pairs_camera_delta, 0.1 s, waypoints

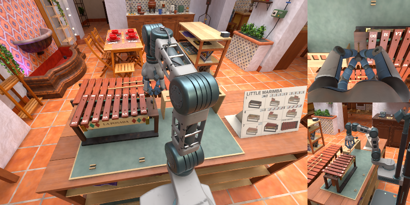R -2 -60 650, 0 73 68, -80 -41 45, 17, tips 0 -19 157, 18 0 156, 0 17 157, -18 0 157. Base. Head -8 43. Camera 723, 0 -73 -68

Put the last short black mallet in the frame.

position x=+0 y=+59 z=+54 rotation rx=+0.9 ry=-0.1 rz=+0.0 grip=-15 thumb thumb_x=+0 thumb_y=+19 thumb_z=-10 index index_x=-27 index_y=+0 index_z=-17 middle middle_x=+0 middle_y=-30 middle_z=-19 ring ring_x=+28 ring_y=+0 ring_z=-17 | base forward=+0 left=+0 turn_left=+0.0 | head pan=-0.5 tilt=-0.1
